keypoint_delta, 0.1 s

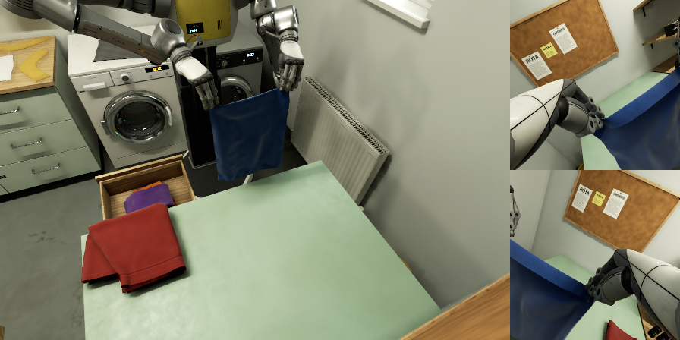R -107 521 730, 33 93 -19, 51 -34 -79, 0, tips 18 49 133, 27 53 135, 4 52 135, -11 51 131. L 124 521 835, -7 93 -37, -27 34 90, 0, tips 17 -42 134, 27 -56 136, 9 -55 135, -11 -52 131. Base. Camera 1748, 3 75 66, 100 -5 0

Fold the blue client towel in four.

R499503503495503506500501499t505535478i491475487m502488493r500500500 L499503501499501504499502504t506457476i491527486m496513492r500500500 B500500500
